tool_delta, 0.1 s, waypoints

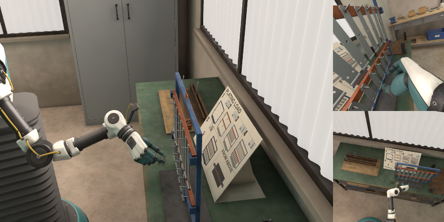R -43 760 1001, 80 60 6, 9 -2 -100, 18, tips 15 24 124, 15 69 126, 7 44 74, -10 40 66, -21 39 60. Base. Camera 1681, -2 49 87, 100 3 0

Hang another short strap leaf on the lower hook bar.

R501466497501507500501t500499500i500500500m500499499r500500500l500500500 B500500500
